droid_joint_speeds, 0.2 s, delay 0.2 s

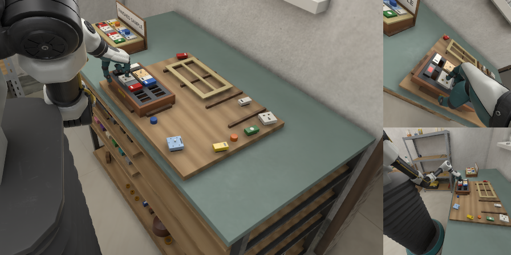R joints 25 -3 69 -38 -81 74, 535 -303 98, 2 0 -100, 33 -94 1, 31, tips 15 14 124, 15 79 125, 7 43 70, -10 41 60, -22 40 54. Torso joints 438. Base. Camera -459 -249 743, 70 -24 -67, -28 -96 4

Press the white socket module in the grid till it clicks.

[0.00, 0.01, -0.11, 0.00, 0.09, 0.07, 0.68, 0.000, 0.000, 0.000, 0.000, 0.000, 0.000, 0.000, 0.000, 0.000, 0.000, 0.000, 0.008, 0.001, -0.007, 0.003, -0.001, 0.000, 0.000, 0.00]
